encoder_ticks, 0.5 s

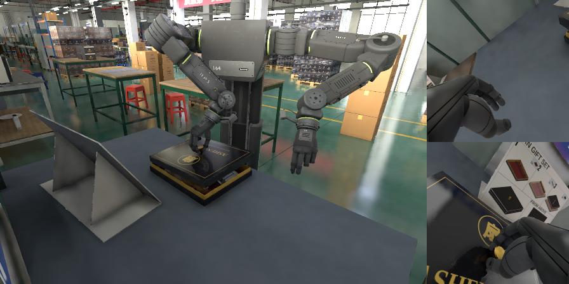R joints 98 -6 -136 110 66 -81 164, 397 -22 99, 3 -3 -100, 77 -64 4, 11, tips 13 27 104, 20 50 105, 5 51 105, -9 36 47, -19 35 43. L joints 78 78 -111 123 -151 46 -106, 444 311 122, 0 0 -100, -100 0 0, 22, tips 13 -22 105, 20 -56 106, 5 -57 105, -9 -34 55, -18 -33 50. Torso joints 824. Base. Camera 1098 301 478, -85 -33 -41, -36 93 0
3165,1976,506,3304,2797,1125,3916,11,13,27,104,20,50,105,5,51,105,-9,36,47,-19,35,43,2932,2931,790,3443,325,2575,841,22,13,-22,105,20,-56,106,5,-57,105,-9,-34,55,-18,-33,50,824,0,0,2048

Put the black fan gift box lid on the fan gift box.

3157,1973,504,3295,2797,1125,3920,0,13,33,102,19,47,104,5,47,103,-9,36,47,-18,35,43,2929,2930,790,3441,321,2573,844,21,13,-23,104,20,-56,106,5,-56,105,-9,-34,55,-18,-33,50,826,0,0,2048
